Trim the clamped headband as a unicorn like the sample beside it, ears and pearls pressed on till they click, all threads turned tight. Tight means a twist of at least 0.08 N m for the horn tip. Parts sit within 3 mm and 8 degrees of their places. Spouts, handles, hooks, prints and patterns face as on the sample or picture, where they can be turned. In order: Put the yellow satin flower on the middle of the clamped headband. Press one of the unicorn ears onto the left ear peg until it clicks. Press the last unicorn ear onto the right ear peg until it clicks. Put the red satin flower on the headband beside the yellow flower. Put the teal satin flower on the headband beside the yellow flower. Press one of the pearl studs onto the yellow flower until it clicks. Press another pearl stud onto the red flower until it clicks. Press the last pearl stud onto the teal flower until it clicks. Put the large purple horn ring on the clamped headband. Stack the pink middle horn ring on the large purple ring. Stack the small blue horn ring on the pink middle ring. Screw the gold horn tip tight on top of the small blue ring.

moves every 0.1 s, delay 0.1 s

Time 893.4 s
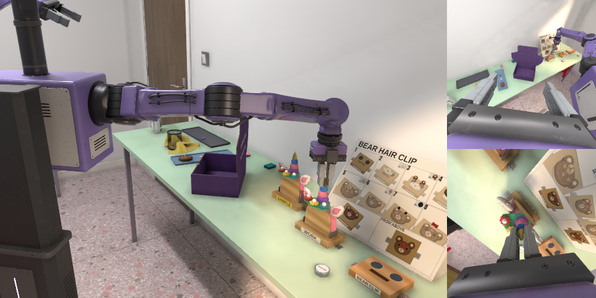C519 R577613498500600500600500494014e501543466 L364498599588547503495515401094e261520554

R499500500500571500500
R499500500500571500500
R499500500500571500500
R500500500500571500500e500500500
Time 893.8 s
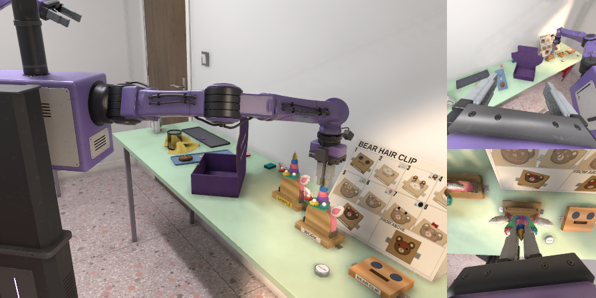C519 R577613498499600500565500424014e501544466 L364498599588547503495515401094e261520554

R500500500500571500500
R500500500500571500500
R500500501500571500500
R500500501500571500500
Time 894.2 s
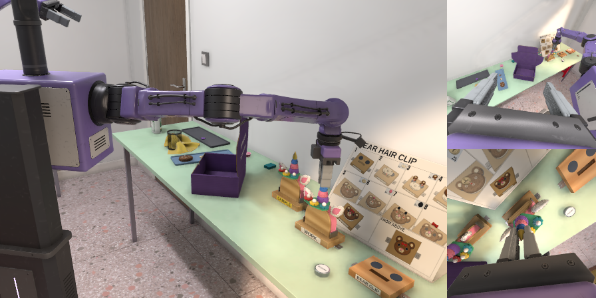C519 R577613498500600500491500400014e501544465 L364498599588547503495515401094e261520554

R500500501500571500500e500500500
R500500501500571500500
R500500500500571500500
R500500500500571500500
